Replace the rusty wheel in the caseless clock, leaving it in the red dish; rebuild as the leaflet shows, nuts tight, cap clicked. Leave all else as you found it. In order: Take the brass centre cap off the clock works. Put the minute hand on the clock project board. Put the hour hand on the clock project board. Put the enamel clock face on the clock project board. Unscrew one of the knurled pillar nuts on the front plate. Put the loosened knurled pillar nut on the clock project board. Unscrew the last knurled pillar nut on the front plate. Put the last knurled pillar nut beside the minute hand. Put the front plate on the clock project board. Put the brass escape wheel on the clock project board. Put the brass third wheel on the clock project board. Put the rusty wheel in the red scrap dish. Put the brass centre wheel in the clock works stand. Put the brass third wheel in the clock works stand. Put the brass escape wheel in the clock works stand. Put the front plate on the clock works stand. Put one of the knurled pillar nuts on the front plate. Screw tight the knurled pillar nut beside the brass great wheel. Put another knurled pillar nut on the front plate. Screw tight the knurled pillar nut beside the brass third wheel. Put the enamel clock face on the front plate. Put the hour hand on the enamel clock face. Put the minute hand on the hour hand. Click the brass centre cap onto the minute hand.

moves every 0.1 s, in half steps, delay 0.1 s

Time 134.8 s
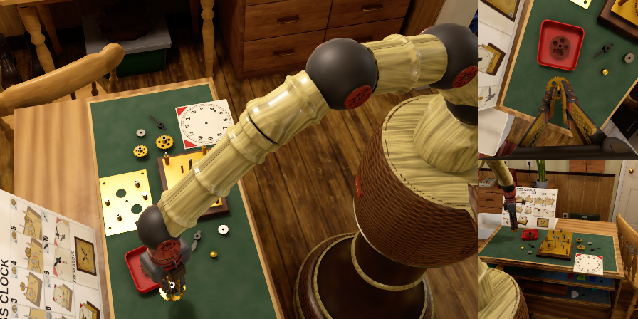C555 R465780356499600499576501566010e542644389

R512462605
R511462603
R511464603
R511464603
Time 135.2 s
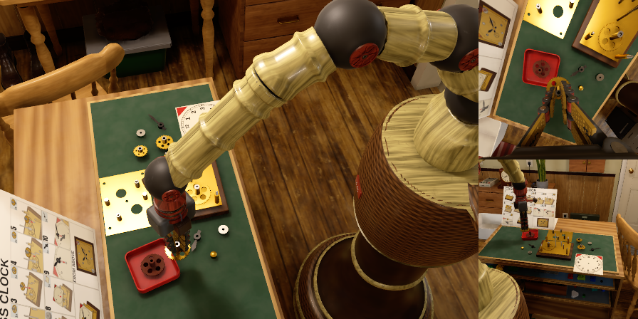C555 R467773378499600499576501565010e545634401

R511464603
R513464604
R513464604
R511462603500500500500
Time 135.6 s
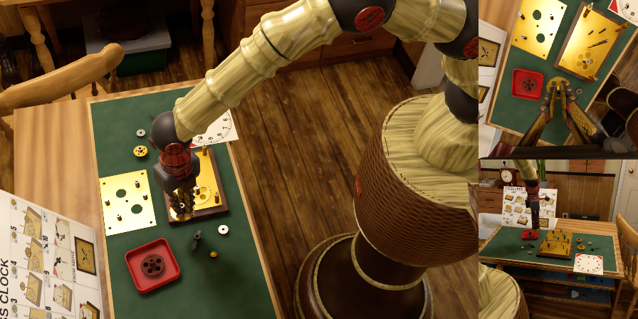C555 R469766400499600500576501565010e548627412

R511464603
R511466603
R510472599
R509480590
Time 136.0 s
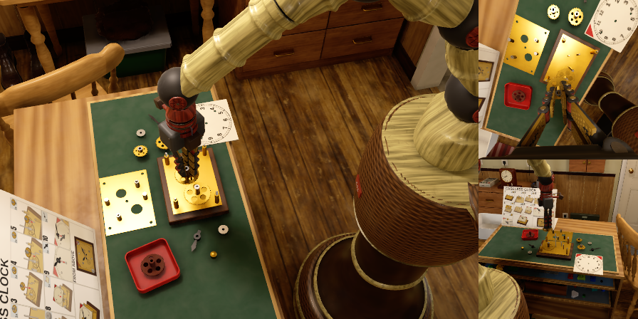C555 R471759421499600499576502565010e552621424

R508496562
R504506531
R503512508502500499500
R502508499
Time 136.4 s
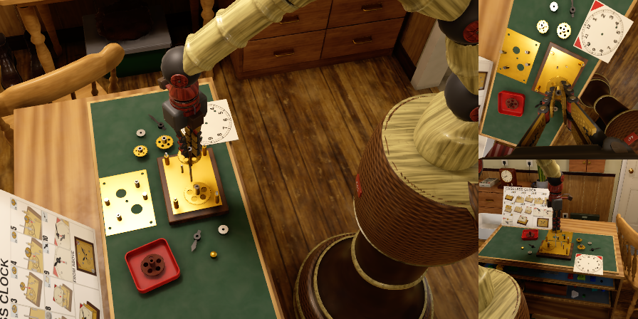C555 R471759433499600499576501565010e553621430

R502502499
hold
R504496502
hold
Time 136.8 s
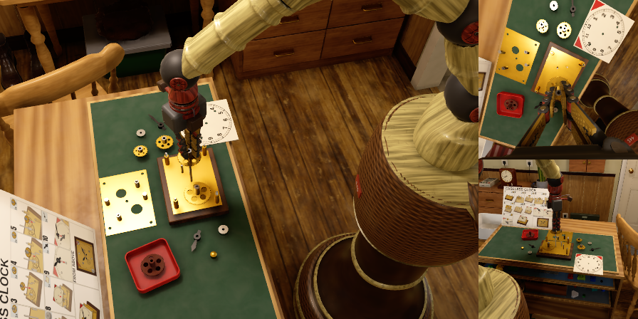C555 R471761432500600500576501565010e552621430

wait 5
R503496501
hold
hold
R501496502
hold
R501498502
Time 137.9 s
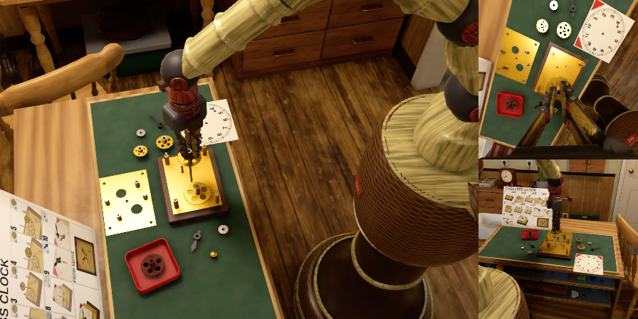C555 R471761432500600500576501565010e552621430

R501500502
R501504502
R503506501
R504508502
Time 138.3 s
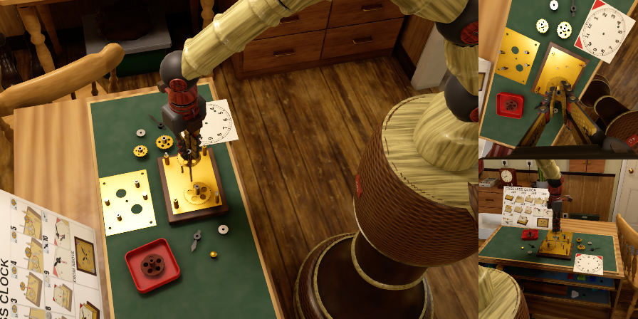C555 R471762432500600500576501565010e552622430

R504506502
hold
R501498502
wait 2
R503514501
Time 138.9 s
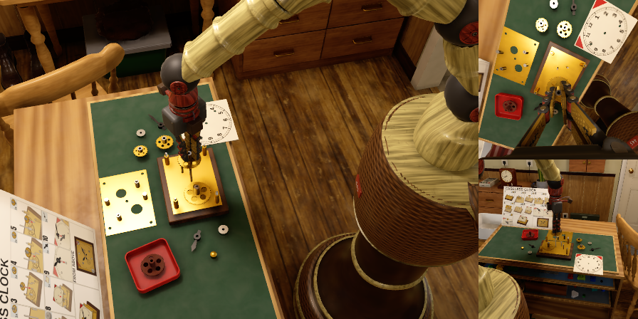C555 R471763432500600500576501565010e551623430

R503534501
R503548501
R501550502
R502552503
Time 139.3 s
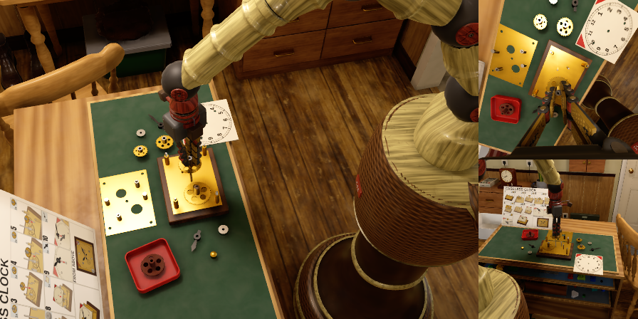C555 R471770432500600500576500565010e548627430

R502552503
R503548501
R501542502
R501530502
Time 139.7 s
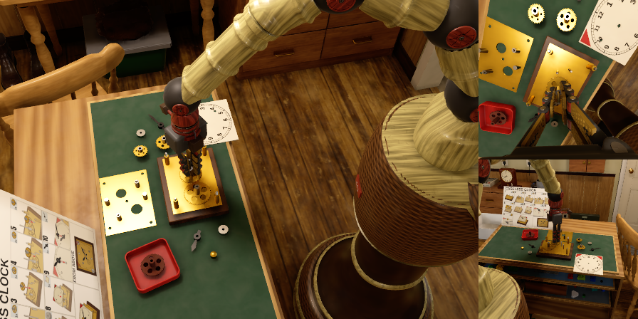C555 R471782432500600500576500565010e543634430

R501516502
R503506501
hold
hold
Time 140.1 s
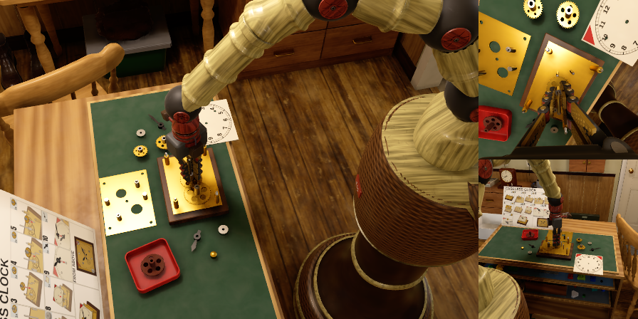C555 R471787432500600500576501565010e541637430

R501498502500500500515
hold
hold
hold
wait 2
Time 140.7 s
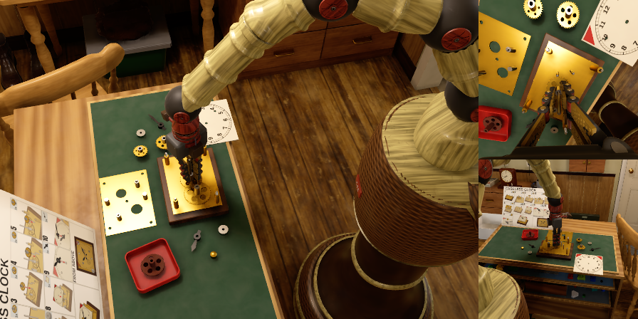C555 R471787432500600500576500565012e541637430

Re489500502
hold
hold
hold
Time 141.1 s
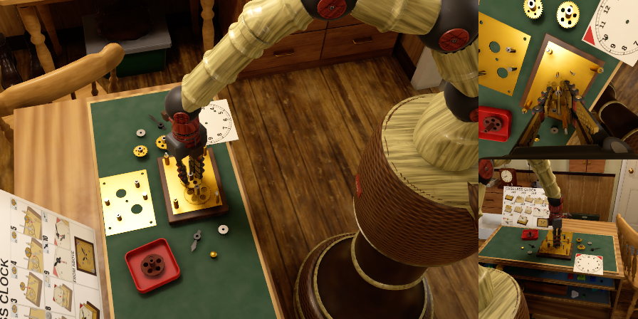C555 R471787432499600500576501565025e541636430

R503472501
R504448502
R501426502
R504420502
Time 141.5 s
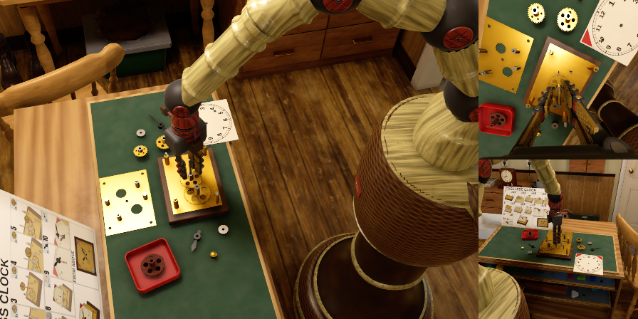C555 R471780433499600500576501565025e543633430

R498420508
R493430519
R477454542
R464480565
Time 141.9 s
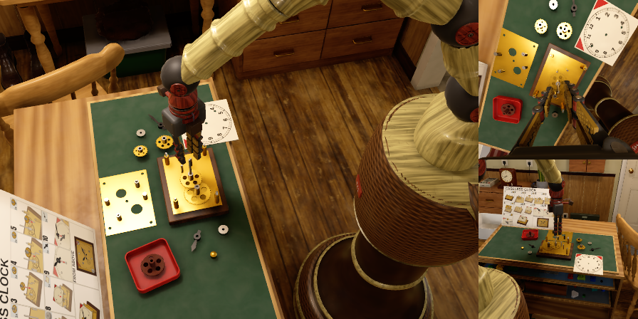C555 R470765435499600500576501565025e549625431

R456512579
R454532583
R458548581
R459554575
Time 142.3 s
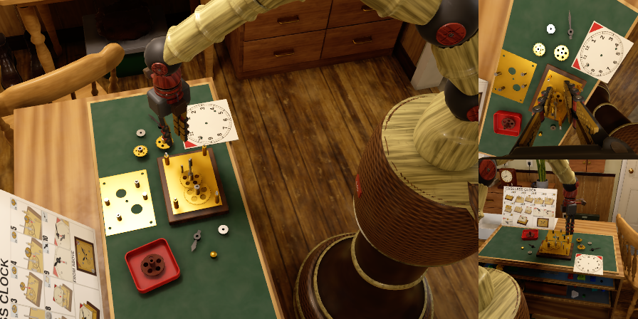C555 R460769451500600499576500565025e543631439

R463562570
R467566563
R477558544
R486544526
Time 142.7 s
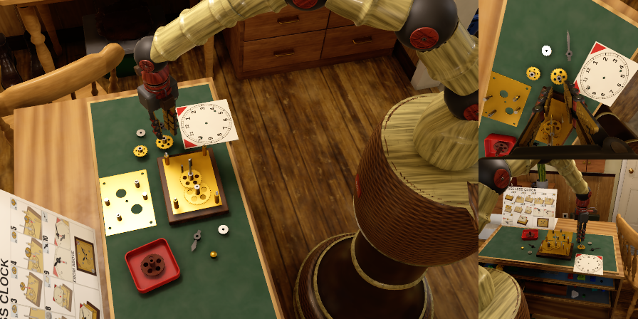C555 R452783465501600499576500565025e534645447

R497524509
hold
R503496498
hold
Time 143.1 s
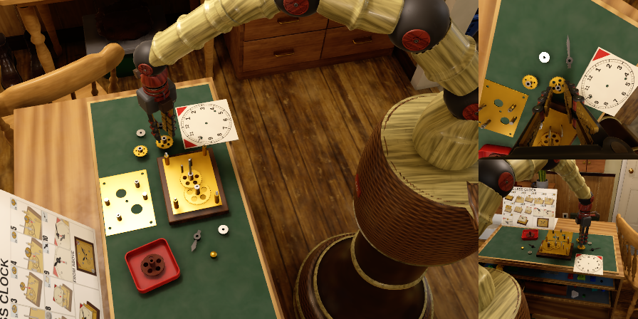C555 R451787468500600500576500565025e532651449

hold
hold
R501498497
hold
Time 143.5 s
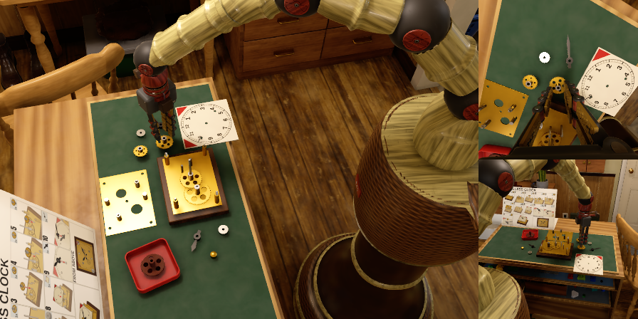C555 R450788468500600500576500565025e532651449

hold
hold
R502516499
R502534499500500500475
R502536499
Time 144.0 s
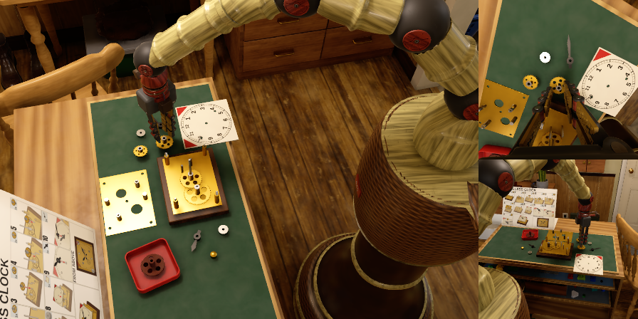C555 R450789467499600500576501565025e531652449

R500520500
hold
hold
hold
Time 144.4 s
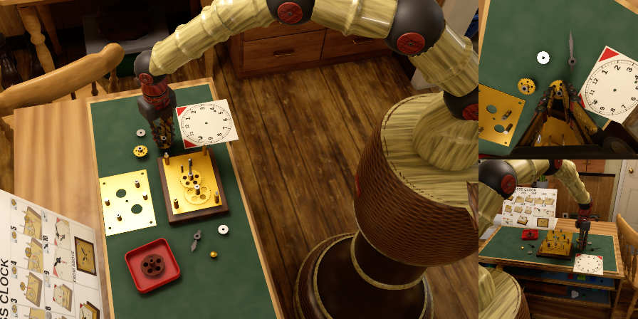C555 R450795467500600500576500565014e530656450

R502496499
hold
hold
hold
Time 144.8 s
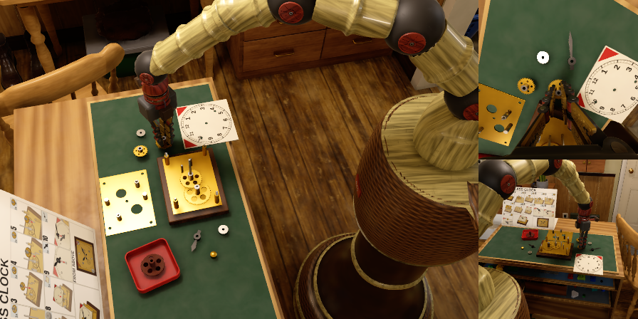C555 R450795467500600500576500565011e530656450

hold
hold
hold
R504494499
hold
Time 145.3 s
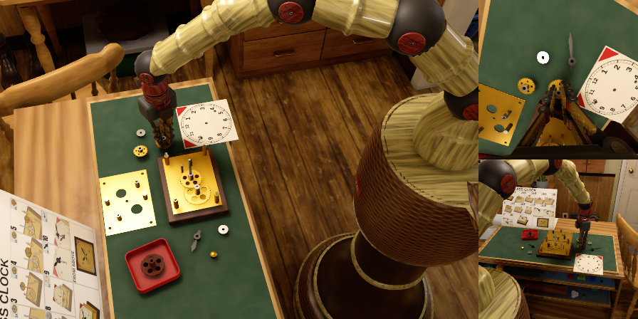C555 R450795467500600500576500565010e530656450

hold
hold
R504470492
R511444483
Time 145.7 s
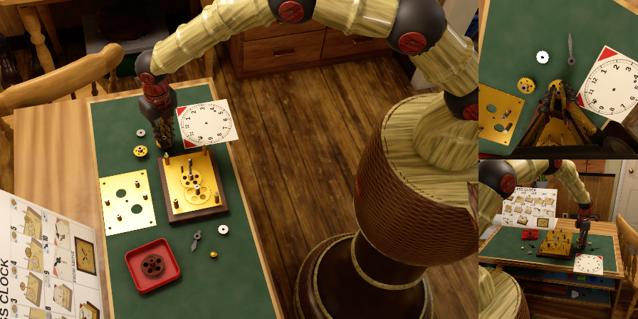C555 R450794468500600500576500565010e530656450

R520416465
R531408449
R533404437
R537410432
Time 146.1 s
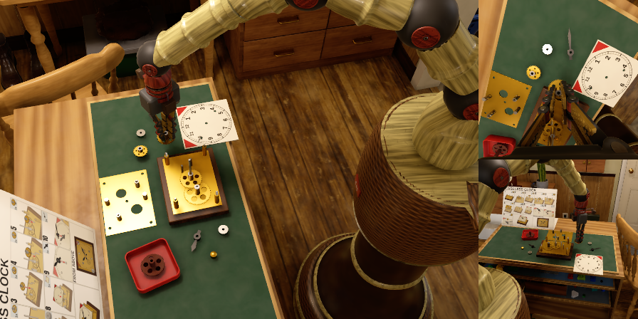C555 R454780461498600500576501565010e536642445

R541420425
R542434422
R535464434
R526496452
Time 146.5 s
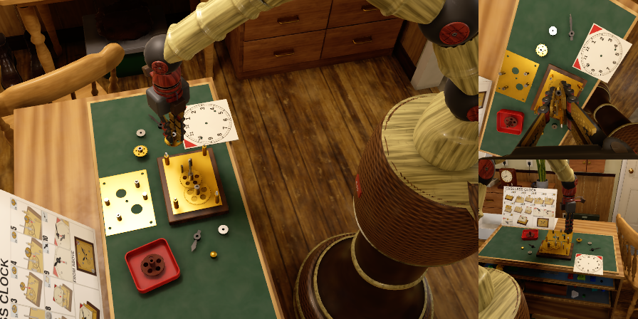C555 R461763446499600500576501565010e546628436

R515536476
R506560494
R503562501
R501544502
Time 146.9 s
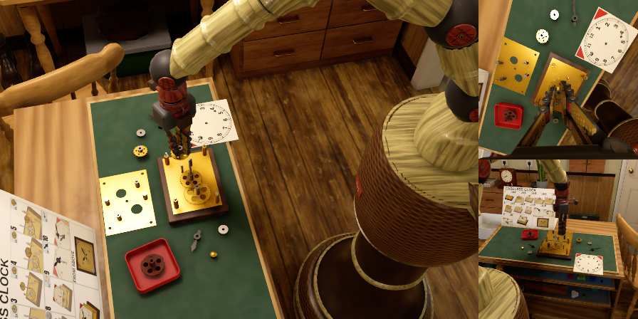C555 R465769439500600500576500565010e545630433

R506524501
R507512500
hold
hold
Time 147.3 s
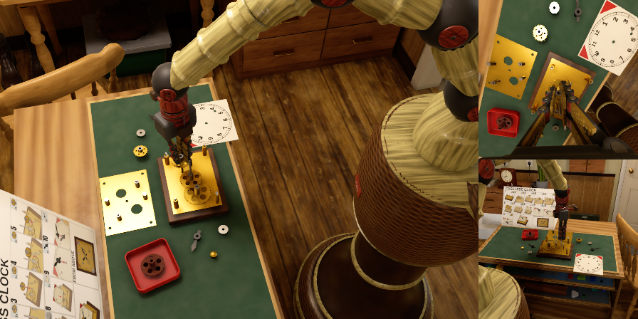C555 R465777439500600500576500565010e542633434

hold
hold
hold
R502498503
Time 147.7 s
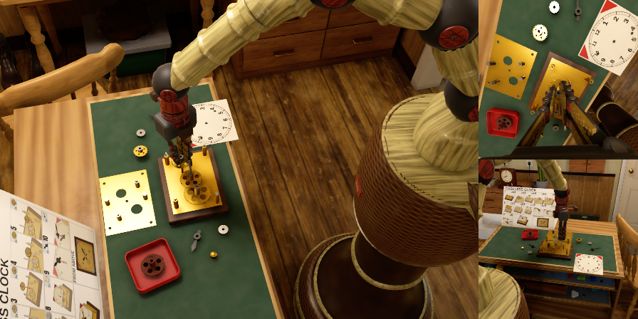C555 R465777439500600500576500565010e542633434

hold
hold
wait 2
R501498502
R501500502
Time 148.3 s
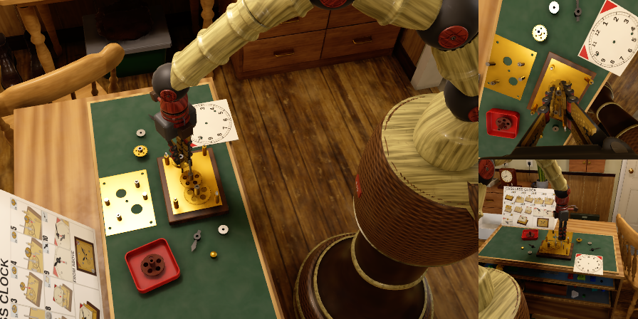C555 R465777439500600500576500565010e542634434

R501504502
R503506501
R503508501
R503506501
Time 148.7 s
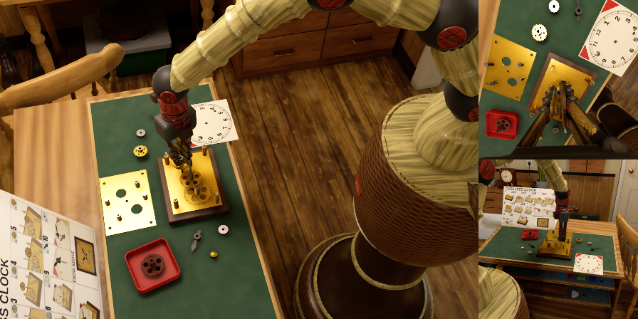C555 R465779439500600500576500565010e541635434

R503506501
R503508501
R501508502
R501508502
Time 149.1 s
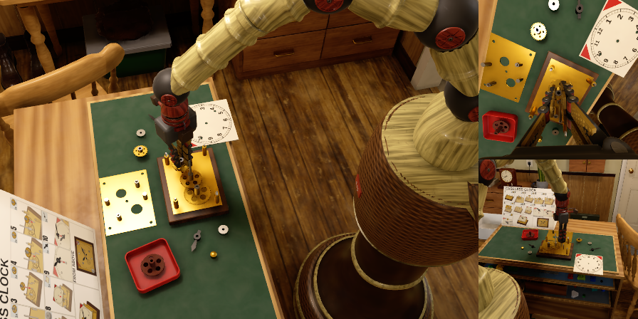C555 R465781439500600500576500565010e540636434

R503508501
R503508501
R501506502
R501506502
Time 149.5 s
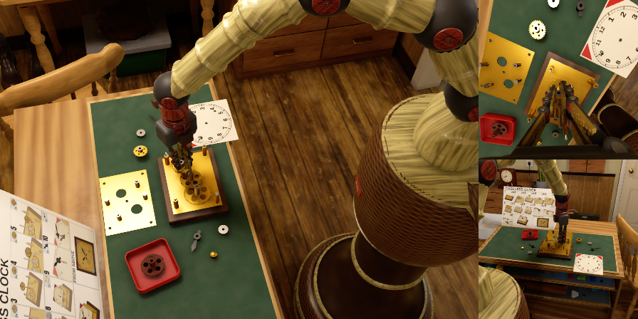C555 R465784439500600500576500565010e539638434

R501508502
R501508502
R501508502
R501508502
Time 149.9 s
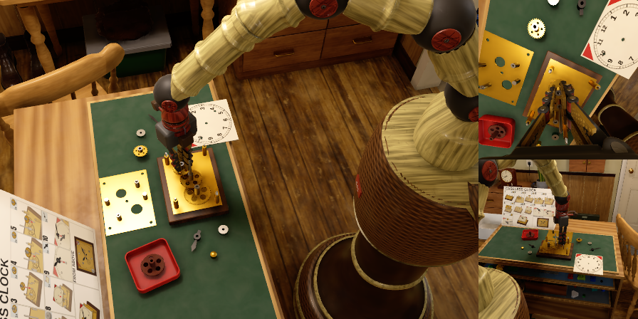C555 R465786439500600500576500565010e538639434

hold
hold
hold
R501498502498500501515
hold
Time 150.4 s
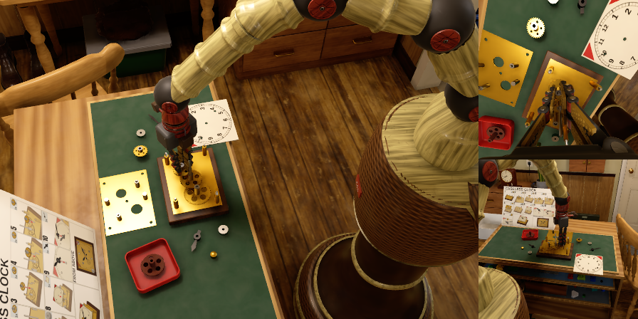C555 R465787439500600500576500565010e538640434

hold
hold
hold
hold
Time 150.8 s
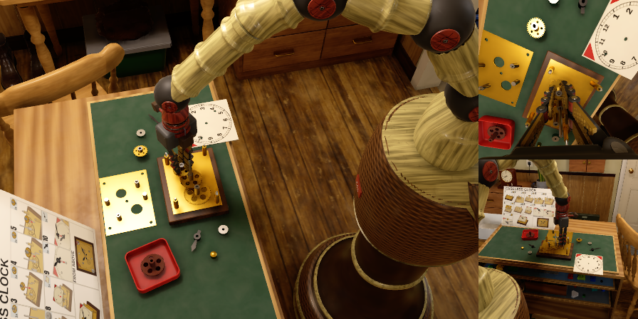C555 R464787439499600499576501565018e538640434

hold
hold
hold
hold
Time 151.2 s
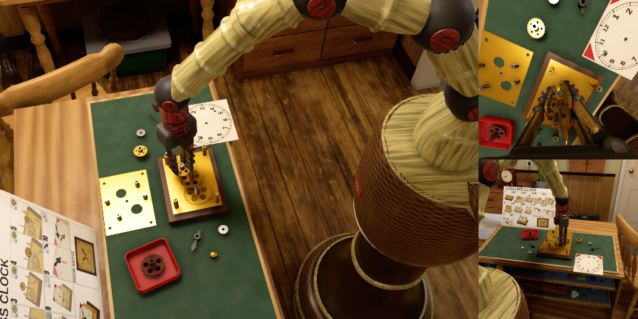C555 R465787440499600499576501565025e538640435

R503472501
R503444501
R503418501
R503412501
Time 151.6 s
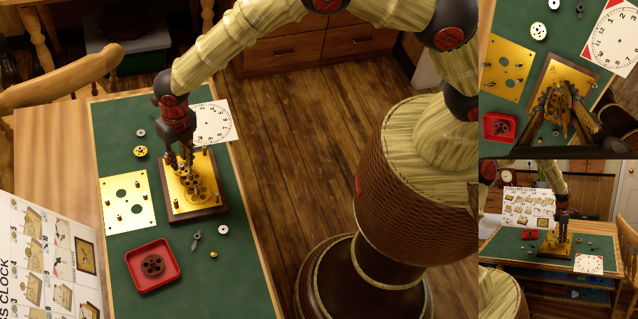C555 R465780440499600499576501565025e540636434

R494414506
R483432514
R453478531
R427524546
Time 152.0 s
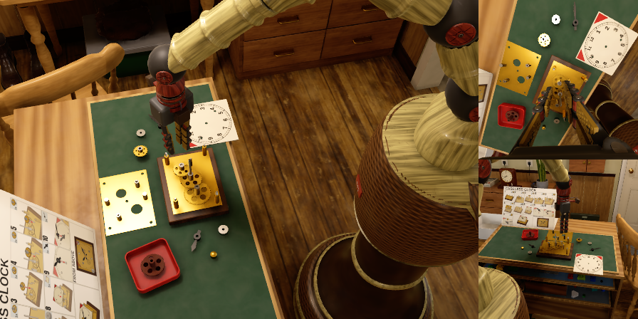C555 R462764441499600499576502565025e546628434

R415552553
R415556553
R423560551501500502500
R434562546
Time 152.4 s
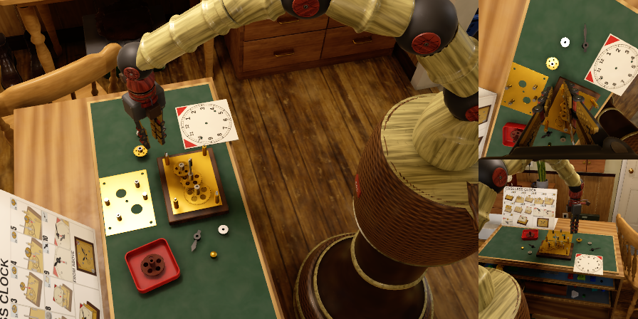C555 R444775452501600499576500565025e533644440

R453558534
R470546520
R488526508
hold
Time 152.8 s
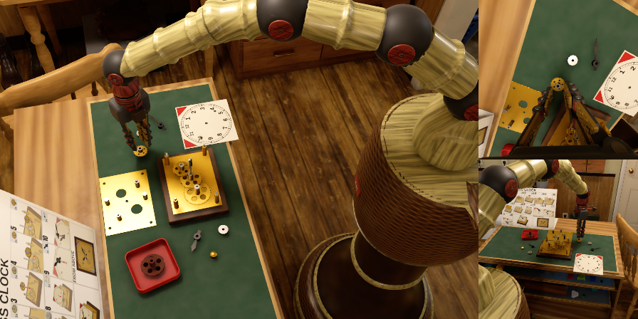C555 R434787458501600499576500565025e525661444

R502496499
hold
R502500499
R502514499
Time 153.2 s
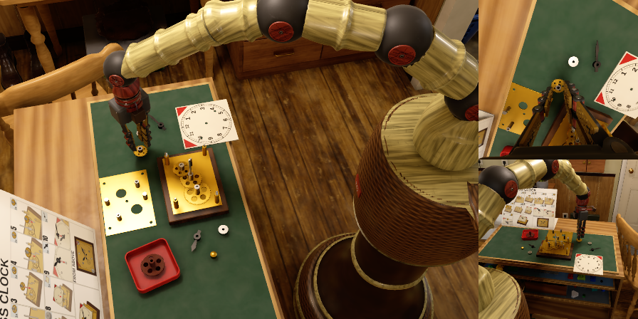C555 R434787458500600499576501565025e525662444

R500526500500500500475
R502526499
R503516501
hold
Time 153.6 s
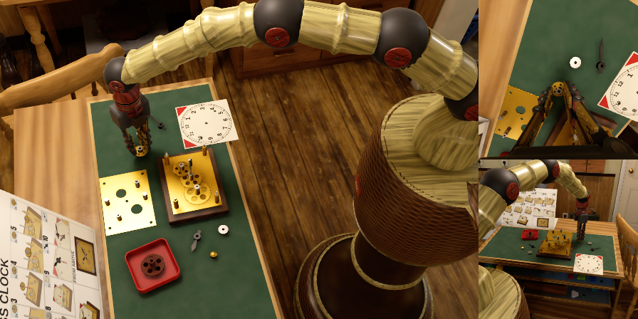C555 R434793458500600499576500565024e524666444

hold
hold
hold
hold
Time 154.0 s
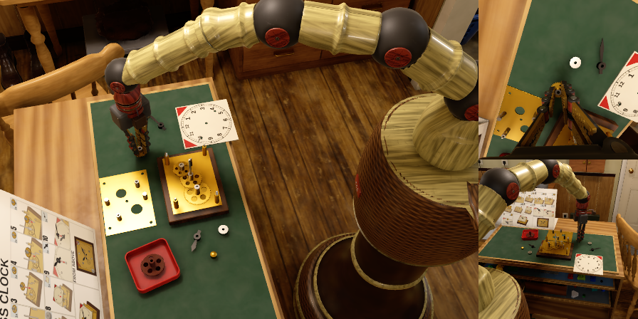C555 R434793459500600499576501565012e524666444

hold
hold
hold
R503494498
